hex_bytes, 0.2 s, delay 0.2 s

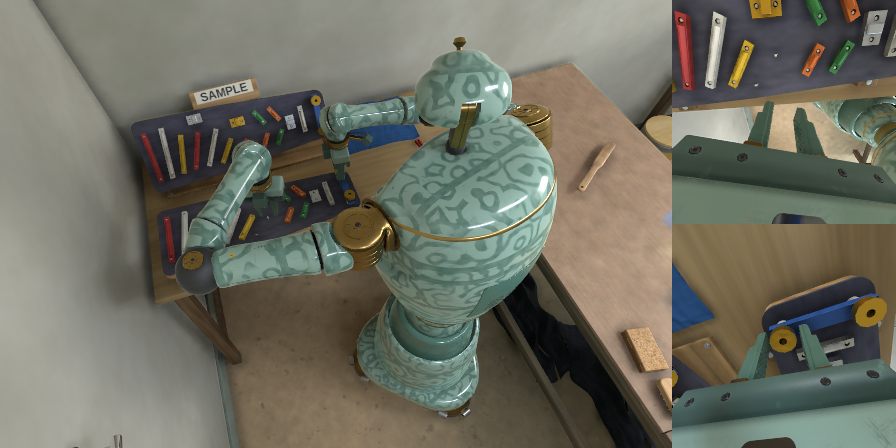R -40 1024 859, 0 100 -1, 20 -1 -98, 39. L -228 948 662, 0 100 0, 100 0 0, 27. Base. Camera 1120, -4 84 54, 100 5 0

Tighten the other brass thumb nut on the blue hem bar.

8017F97F57FD8206FCA52800800800800800800C09800800800
